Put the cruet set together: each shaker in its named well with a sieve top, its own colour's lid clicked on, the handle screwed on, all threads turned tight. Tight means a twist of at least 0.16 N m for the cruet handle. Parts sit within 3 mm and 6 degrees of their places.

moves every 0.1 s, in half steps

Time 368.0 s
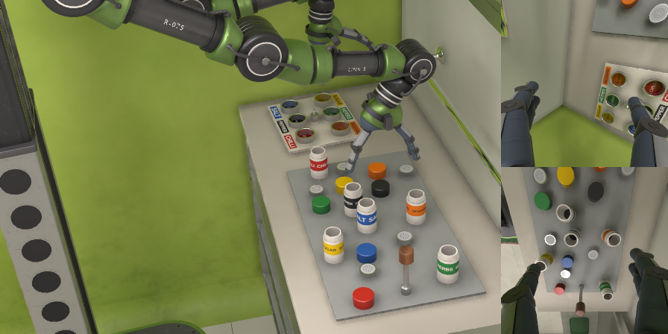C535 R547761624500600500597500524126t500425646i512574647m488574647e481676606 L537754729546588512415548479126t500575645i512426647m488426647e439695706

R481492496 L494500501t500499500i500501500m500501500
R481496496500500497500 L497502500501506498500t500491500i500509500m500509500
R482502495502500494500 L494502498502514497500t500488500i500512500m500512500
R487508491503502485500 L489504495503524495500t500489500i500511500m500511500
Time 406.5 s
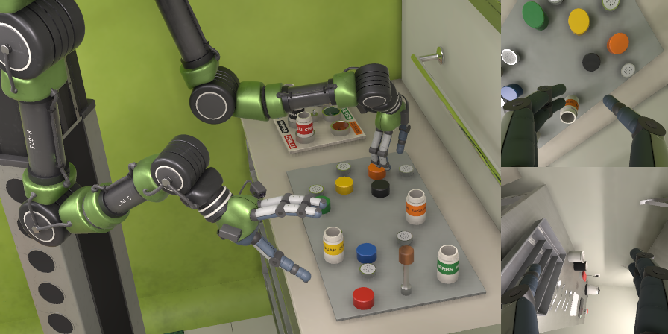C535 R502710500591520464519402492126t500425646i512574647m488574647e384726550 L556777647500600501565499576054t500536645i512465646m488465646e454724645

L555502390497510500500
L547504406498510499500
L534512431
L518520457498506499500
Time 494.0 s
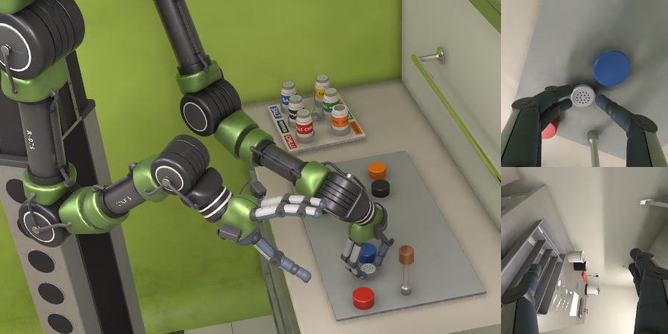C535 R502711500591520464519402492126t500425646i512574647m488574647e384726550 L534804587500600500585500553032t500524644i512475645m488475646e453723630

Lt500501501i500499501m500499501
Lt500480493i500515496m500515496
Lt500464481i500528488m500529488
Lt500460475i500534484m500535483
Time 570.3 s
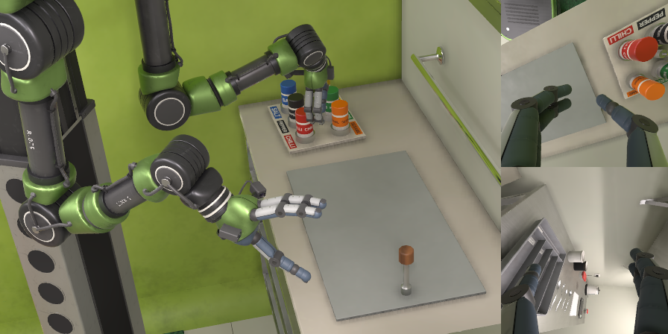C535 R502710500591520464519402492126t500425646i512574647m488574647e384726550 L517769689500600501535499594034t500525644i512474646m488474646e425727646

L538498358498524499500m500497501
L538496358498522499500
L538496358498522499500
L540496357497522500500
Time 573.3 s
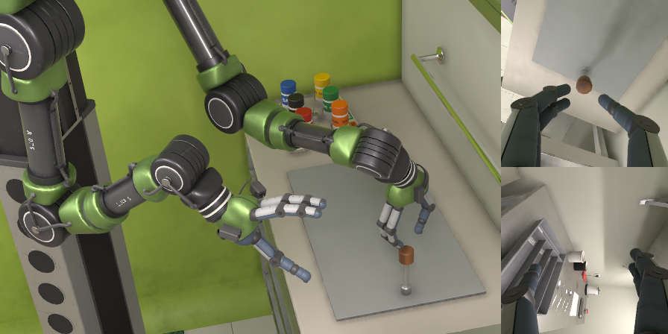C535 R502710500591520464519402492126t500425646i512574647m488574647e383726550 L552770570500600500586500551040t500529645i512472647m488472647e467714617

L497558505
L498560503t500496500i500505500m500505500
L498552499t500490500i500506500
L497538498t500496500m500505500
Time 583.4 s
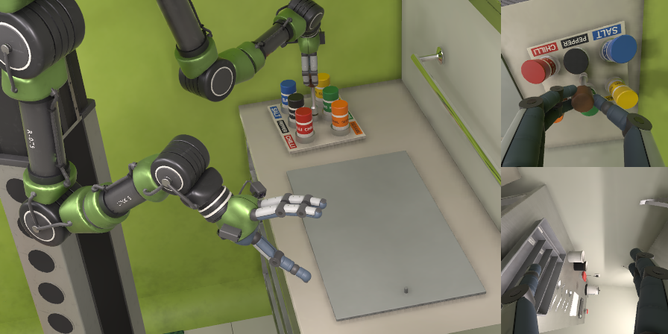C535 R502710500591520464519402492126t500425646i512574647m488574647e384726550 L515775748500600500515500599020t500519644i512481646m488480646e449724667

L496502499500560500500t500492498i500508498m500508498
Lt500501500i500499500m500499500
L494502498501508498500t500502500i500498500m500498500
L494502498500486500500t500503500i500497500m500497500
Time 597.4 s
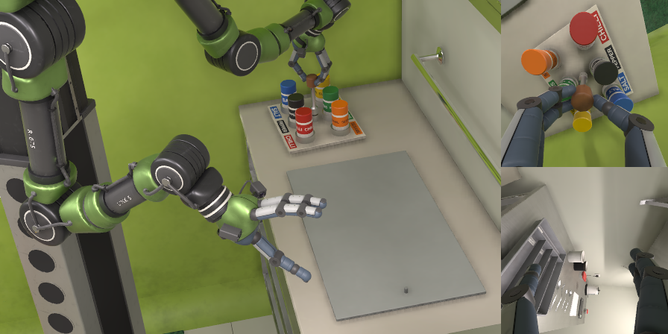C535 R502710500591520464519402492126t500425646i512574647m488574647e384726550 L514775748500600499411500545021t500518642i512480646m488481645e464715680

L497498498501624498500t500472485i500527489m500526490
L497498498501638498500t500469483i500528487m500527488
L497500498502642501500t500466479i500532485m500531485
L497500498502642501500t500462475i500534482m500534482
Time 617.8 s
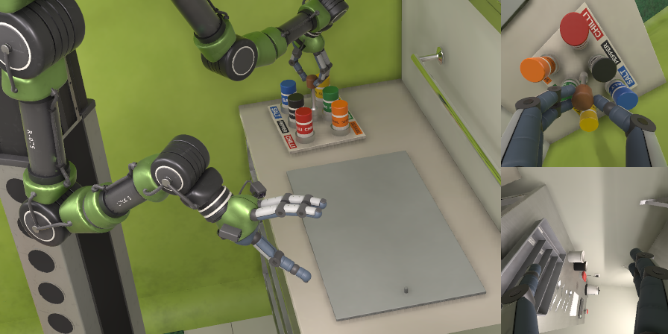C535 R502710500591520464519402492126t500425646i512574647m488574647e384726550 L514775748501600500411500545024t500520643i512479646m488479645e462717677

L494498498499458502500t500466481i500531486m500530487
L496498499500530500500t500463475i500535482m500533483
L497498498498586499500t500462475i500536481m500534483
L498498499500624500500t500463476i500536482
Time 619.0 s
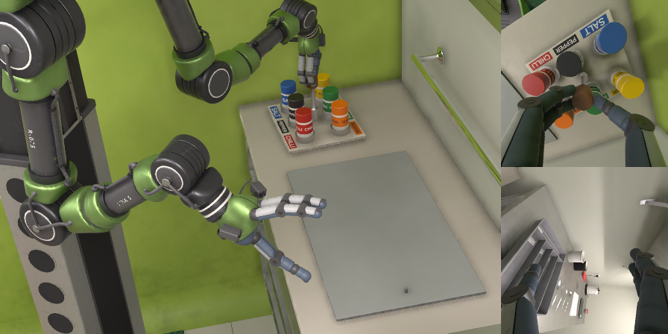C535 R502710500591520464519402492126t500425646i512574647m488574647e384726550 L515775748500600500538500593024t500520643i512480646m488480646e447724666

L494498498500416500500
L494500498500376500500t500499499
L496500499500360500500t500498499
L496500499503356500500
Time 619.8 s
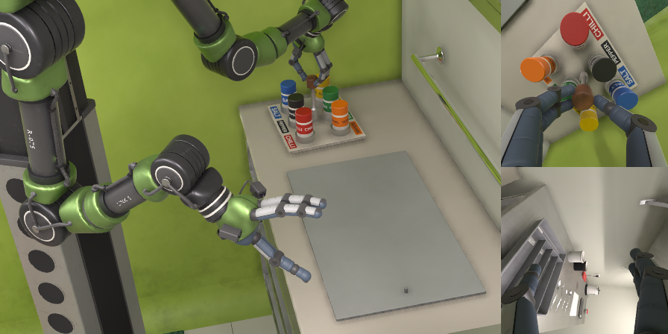C535 R502710500591520464519402492126t500425646i512574647m488574647e384726550 L514775748501600500411501545025t500520642i512478646m488478645e462717677

L494498498499448502500
Lt500498500m500502500
hold
Lt500498500i500502499
hold
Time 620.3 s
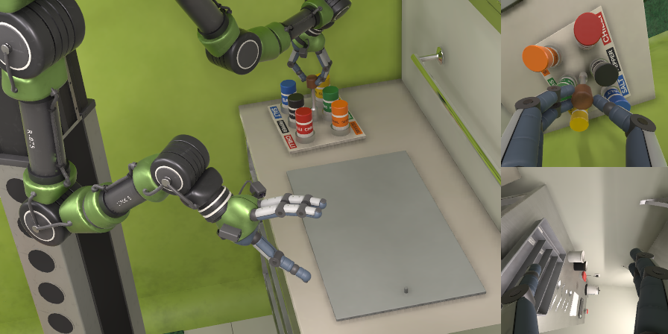C535 R502710500591520464519402492126t500425646i512574647m488574647e384726550 L514775748500600500405500532024t500520642i512478646m488478645e465715681

Lt500489497i500513496m500511497
L497500498500502500500t500474488i500526490m500524491
L497500498500526500500t500463476i500536482m500534483
L497500498501570498500i500534483
L497500500501610498500t500463476i500535483m500533483
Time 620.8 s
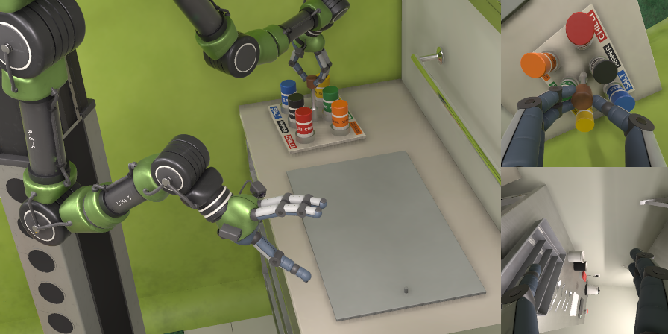C535 R502710500591520464519402492126t500425646i512574647m488574647e384726550 L514775748501600500415501552020t500517642i512480645m488481645e463716679

L498498499500634500500
L498498499502640501500
L497498498502642501500
L497498498503642500500
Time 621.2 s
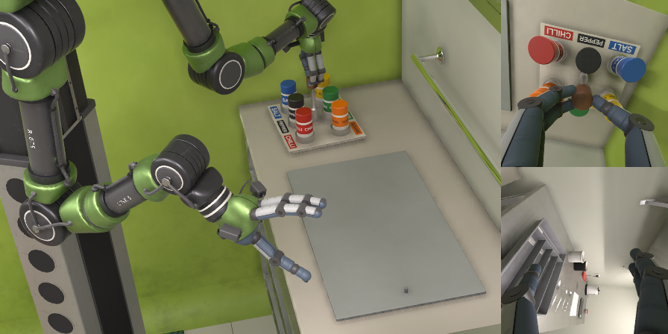C535 R502710500591520464519402492126t500425646i512574647m488574647e384726550 L515775748500600499478501597020t500517642i512480646m488481645e454721671

L495498497503644500500
L495498497504620498500t500480490i500518493m500518493
R495500497 L495498497500468500500t500499500i500501500m500500501
Lt500501500i500500499m500496500
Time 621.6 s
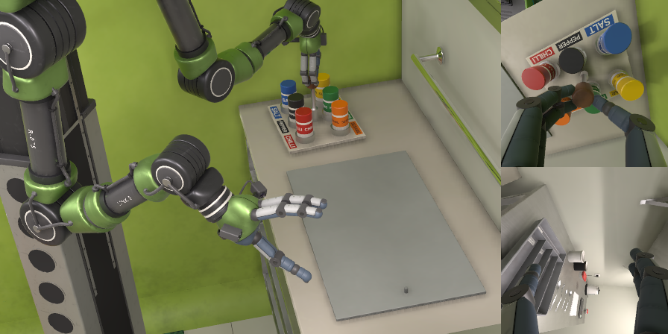C535 R502710500591520464519402492126t500425646i512574647m488574647e384726550 L516775748500600498522502598022t500520642i512479646m488483645e448724666

Lt500501500i500500499
R494502498 Lt500498499i500499500m500497500
hold
L497498498502496501500t500500499i500498500m500498500
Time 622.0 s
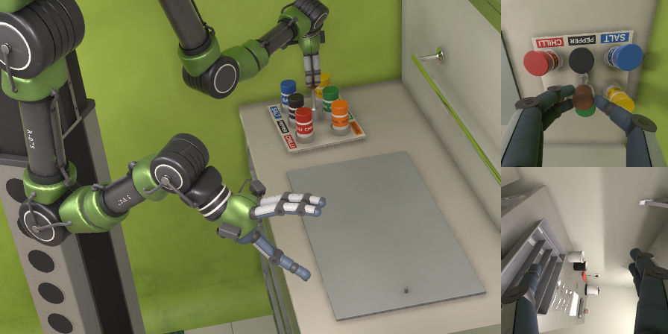C535 R502710500591520464519402492126t500425646i512574647m488574647e384726550 L515775748500600499494501600026t500521642i512478646m488478645e451723668

L496498499503492500500
L494498501506488499500m500498500
L494500501504488498500m500499500
hold
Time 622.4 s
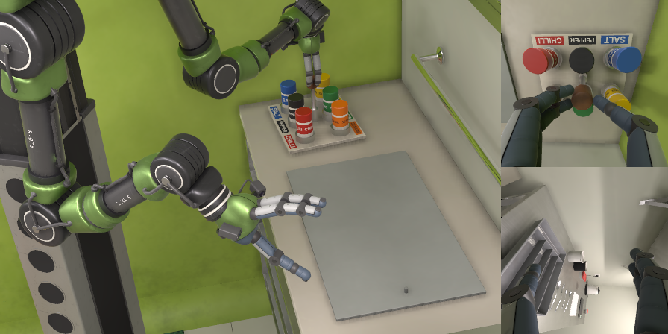C535 R502710500591520464519402492126t500425646i512574647m488574647e384726550 L514775749500600501488499599028t500521642i512476646m488476645e451723668

L497500498500496500500m500501500
L497500498t500499500
hold
Lt500503504i500503501m500502501
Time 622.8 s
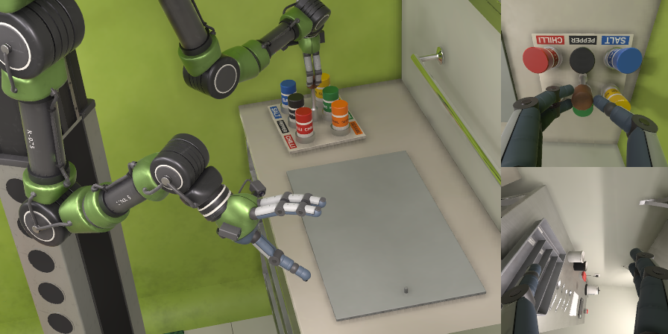C535 R502710500591520464519402492126t500425646i512574647m488574647e384726550 L514775748500600501487499599027t500521642i512476646m488477645e452723668

Lt500507504
Lm500503501
Li500504500m500499500
Lt500497499i500502499m500502499
Lt500485496i500510497m500510497
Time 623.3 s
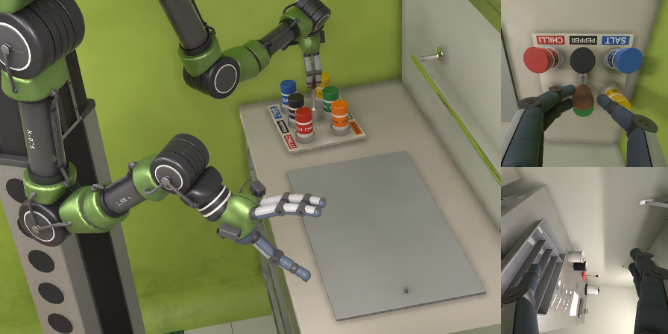C535 R502710500591520464519402492126t500425646i512574647m488574647e384726550 L514775748500600501487499599031t500527645i512479647m488477646e452723668

Lt500475491i500517494m500518494
Lt500475489i500520492m500520492
Lt500479490
Lt500478490i500521492m500522492
L496498499501504498500
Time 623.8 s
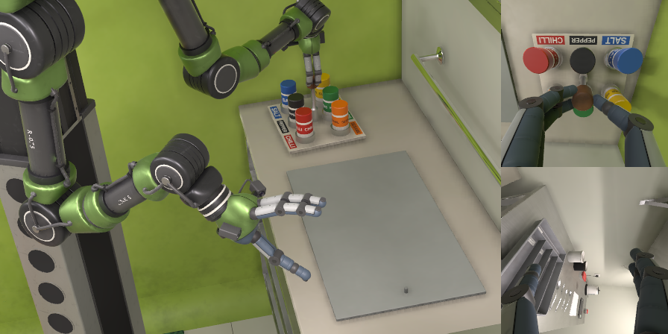C535 R502710500591520464519402492126t500425646i512574647m488574647e384726550 L514775748500600500487500599021t500519643i512482646m488480646e452723668

L496498499501514498500
L497498500500526500500
L497498500502534501500
L497498500502536501500
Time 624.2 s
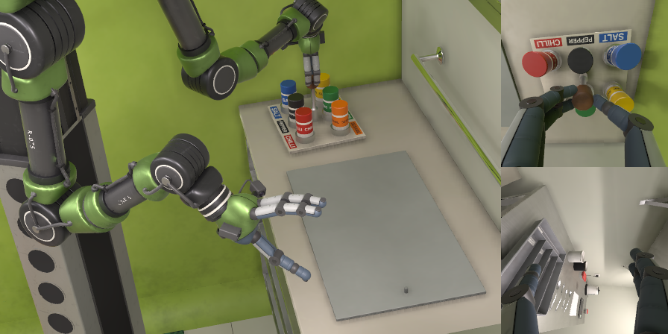C535 R502710500591520464519402492126t500425646i512574647m488574647e384726550 L515775748500600500498500600021t500519643i512481646m488481646e451723668

L496498499503536500500
L496500499500532500500
L493500500500524500500
L493500500i500523490m500519492
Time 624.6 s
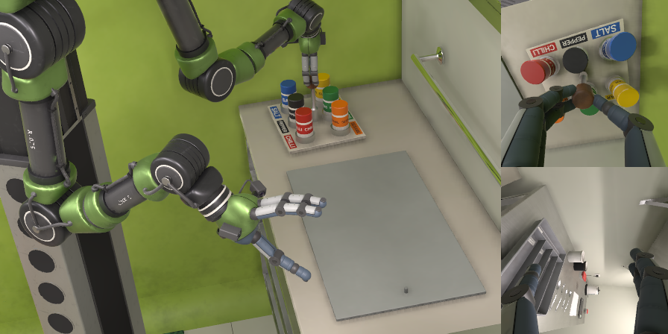C535 R502710500591520464519402492126t500425646i512574647m488574647e384726550 L515775748500600500516500599020t500519643i512480646m488482646e449724667

hold
hold
L491500499500514500500
L491500499500524500500
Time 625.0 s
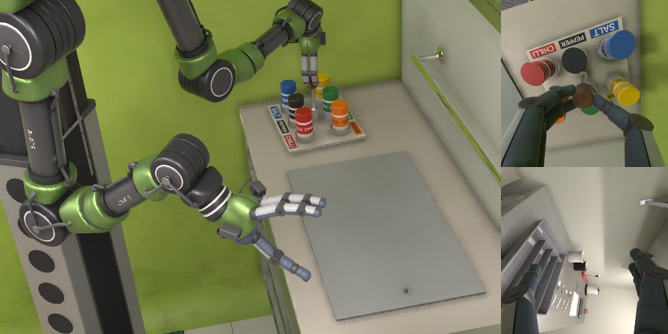C535 R502710500591520464519402492126t500425646i512574647m488574647e384726550 L515775748500600500519500598020t500519643i512480646m488483646e449724666

L490500500502534501500
L490500500502536501500
L490500500502528501500i500525490m500517493
hold
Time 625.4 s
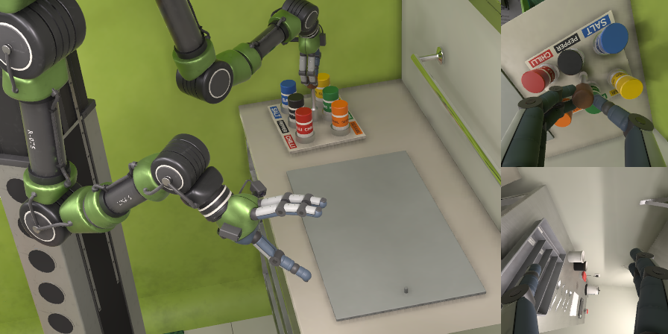C535 R502710500591520464519402492126t500425646i512574647m488574647e384726550 L515775748500600501535499593020t500519643i512480646m488483646e447724666

hold
hold
hold
L497498498500500500500
hold
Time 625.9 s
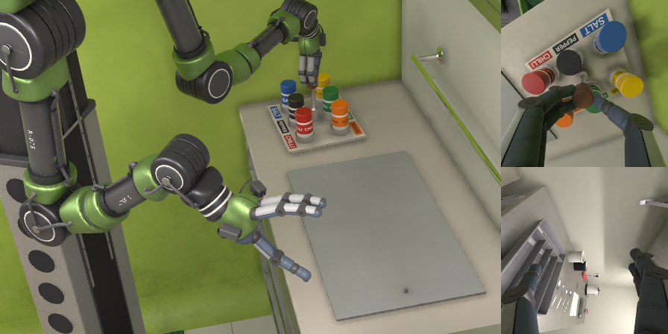C535 R502710500591520464519402492126t500425646i512574647m488574647e384726550 L515775748500600501537499593020t500519643i512480646m488483646e447724666

hold
hold
L497498498500500500500
hold
hold
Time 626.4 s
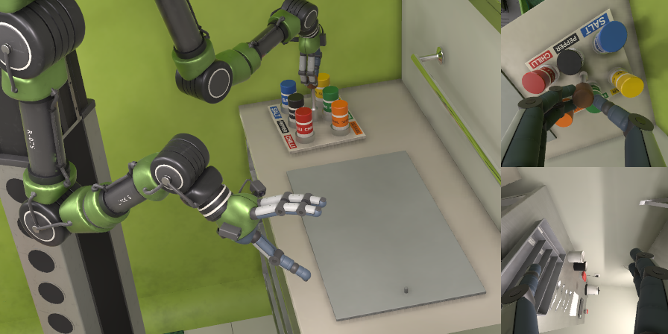C535 R502710500591520464519402492126t500425646i512574647m488574647e384726550 L516775748500600500537500593020t500519643i512480646m488483646e447724666

hold
L493500500500504500500t500485494i500518493m500512495
L489500502t500495499i500505499m500504499
L489502502501504498500t500501500i500499500m500499500
Lt500502500i500498500m500498500
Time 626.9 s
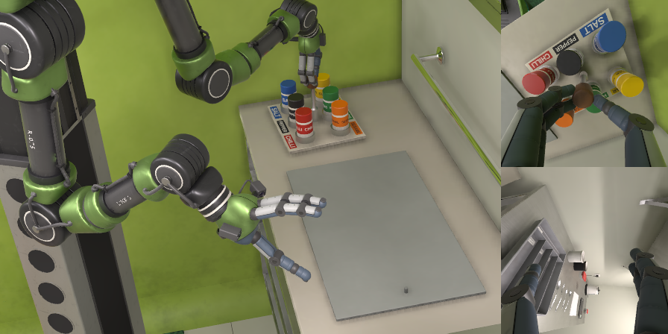C535 R502710500591520464519402492126t500425646i512574647m488574647e384726550 L515775748500600501538499592024t500521644i512478647m488481646e447724666

L490502500500502500500t500503500i500497500m500497500
Lt500504500i500495500m500496500
Lt500508501i500494500m500492500
L497496500i500496500m500492500
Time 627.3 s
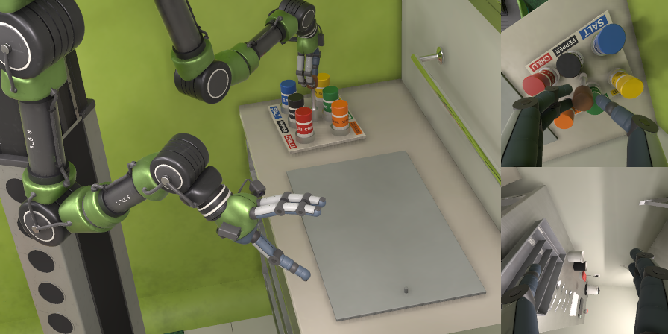C535 R502710500591520464519402492126t500425646i512574647m488574647e384726550 L514775748500600500539500592036t500527644i512473647m488475646e447724666

L497476498t500513501i500490500m500486500
L495450494500496500500t500516501i500485500m500483500
L483428479500488500500i500486500m500487500
L469418461500480500500
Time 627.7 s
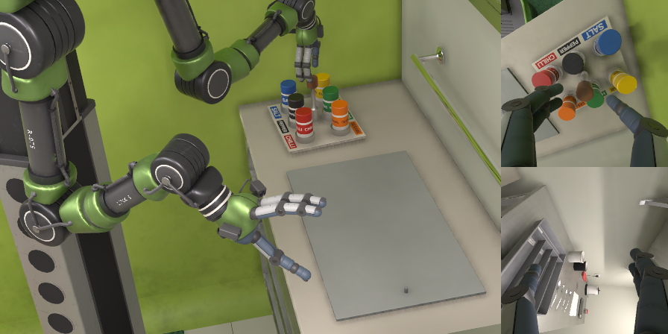C535 R502710500591520464519402492126t500425646i512574647m488574647e384726550 L513767747500600500536500593066t500542645i512459647m488459646e447724665

L452428439500470500500
L441446424500464500500
L437466416500460500500
L437480416500460500500
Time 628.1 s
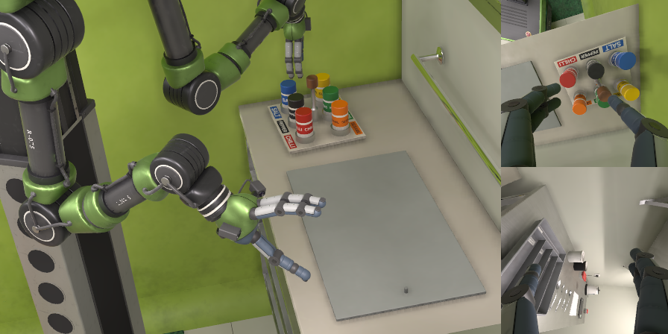C535 R502710500591520464519402492126t500425646i512574647m488574647e384726550 L505757735500600501516499599069t500544645i512457647m488458646e441726658

L442490425500464500500
L448496434500468500500
L458498448499474502500
L467500460499480502500
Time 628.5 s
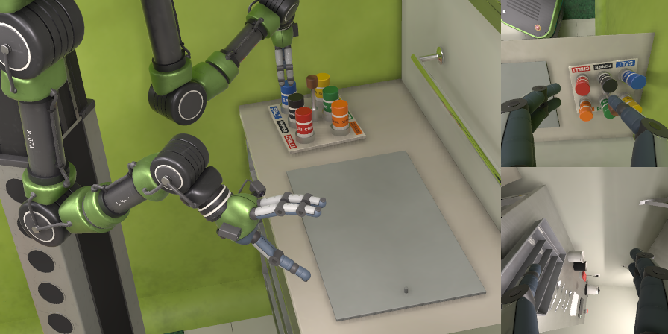C535 R502710500591520464519402492126t500425646i512574647m488574647e384726550 L497756724500600501498499600069t500544645i512457647m488458646e433727650

L480500476
hold
hold
hold
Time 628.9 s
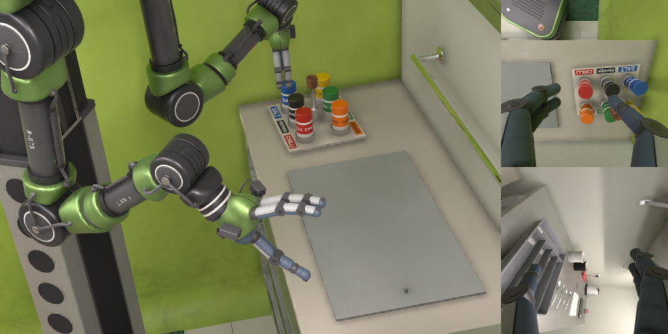C535 R502710500591520464519402492126t500425646i512574647m488574647e384726550 L495756722500600501494499600069t500544645i512457647m488458646e431727648

hold
hold
L496502499
hold
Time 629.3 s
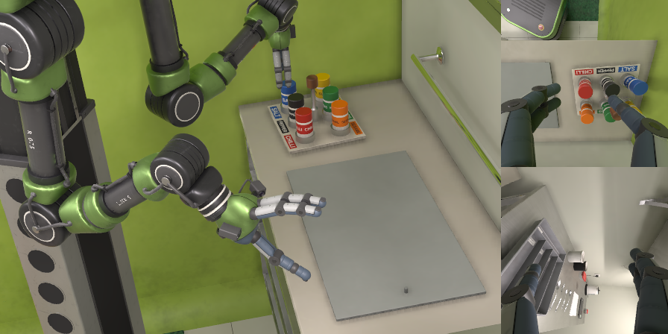C535 R502710500591520464519402492126t500425646i512574647m488574647e384726550 L495756722500600501494499600069t500544645i512457647m488458646e431727648

hold
hold
hold
hold
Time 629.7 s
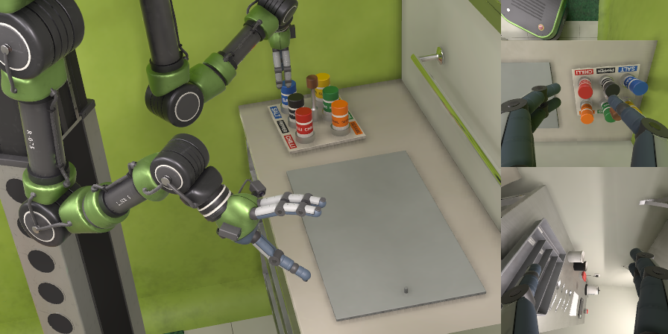C535 R502710500591520464519402492126t500425646i512574647m488574647e384726550 L495756722500600501494499600069t500544645i512457647m488458646e431727648

done
